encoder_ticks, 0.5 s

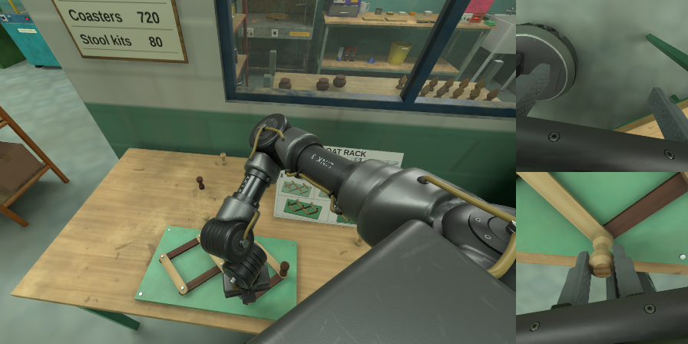R joints 76 8 -121 126 -70 -31 47, 288 -112 92, 0 1 -100, -36 -93 -1, 25. L joints 93 74 -122 125 -65 -16 -125, 331 450 163, 0 0 -100, 99 13 0, 110. Torso joints 893. Base. Camera 118 -42 769, 59 -36 -72, -52 -85 0
2912,2140,666,3483,1255,1696,2584,25,3105,2887,663,3472,1304,1871,625,110,893,0,0,2048

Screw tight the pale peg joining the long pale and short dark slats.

2896,2144,688,3479,1223,1697,3328,0,3104,2887,662,3471,1306,1869,625,110,894,0,0,2048
